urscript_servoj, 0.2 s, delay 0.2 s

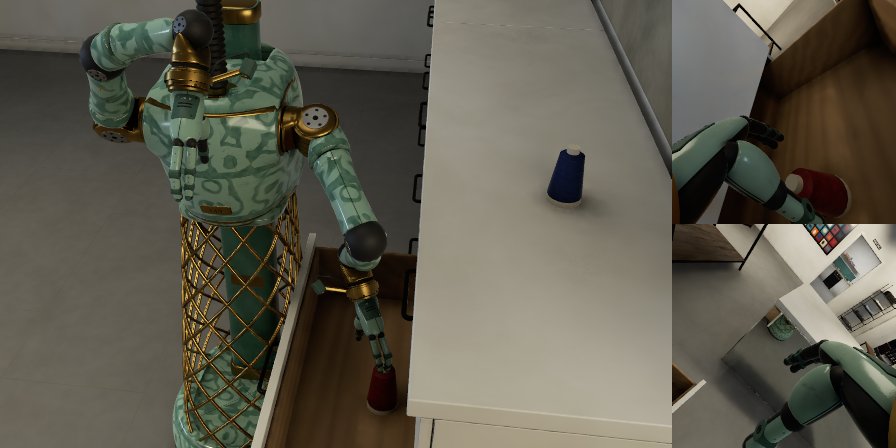R joints 144 -8 84 55 108 93 -117, 388 62 1077, 0 0 -100, 100 0 0, 81, tips 13 -10 103, 18 89 104, 3 90 105. L joints 64 28 0 118 -3 89 13, 181 309 560, 0 4 -100, -83 -56 -2, 81, tips 12 11 103, 18 -89 104, 3 -90 106. Torso joints 554. Camera 1272 376 1631, -81 -10 -57, -13 99 1
servoj([2.5055, -0.1431, 1.4661, 0.9555, 1.8875, 1.6173, -2.0506]) # right
rq_move(0) # right
set_thumb([0.013, -0.010, 0.103]) # right
set_index([0.018, 0.089, 0.104]) # right
set_middle([0.003, 0.090, 0.105]) # right
servoj([1.1123, 0.4945, 0.0033, 2.0593, -0.0506, 1.5555, 0.2200]) # left
rq_move(0) # left
set_thumb([0.012, 0.011, 0.103]) # left
set_index([0.018, -0.089, 0.104]) # left
set_middle([0.003, -0.090, 0.106]) # left
set_torso([0.554])

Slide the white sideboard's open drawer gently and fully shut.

servoj([2.5061, -0.1454, 1.4665, 0.9531, 1.8880, 1.6179, -2.0506]) # right
servoj([1.2096, 0.2509, 0.3747, 2.2198, 0.4926, 1.7333, -0.0406]) # left
set_thumb([0.012, 0.010, 0.103]) # left
set_middle([0.003, -0.090, 0.105]) # left
